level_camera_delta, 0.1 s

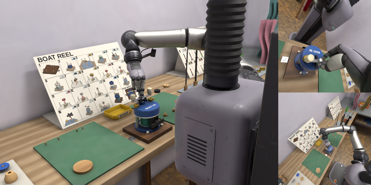R -10 296 780, 0 100 0, 15 0 -99, 3, tips 13 28 105, 13 51 105, 6 38 53, -8 36 47. Base. Camera 429, -2 35 94, 100 5 0

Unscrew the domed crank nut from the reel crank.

R501500499500435500497t500511497i502489496m500500500r500500500 B500500500
